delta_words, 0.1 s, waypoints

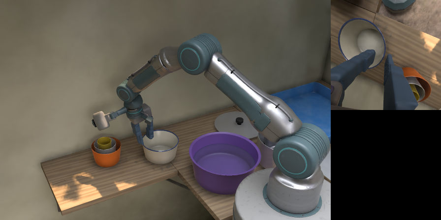R -96 990 1376, 15 99 8, -83 16 -54, 28. Base. Camera 1906, 0 52 85, 100 0 0

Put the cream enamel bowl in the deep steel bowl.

R right 4 down 37 away 5 cw 1 B500500500
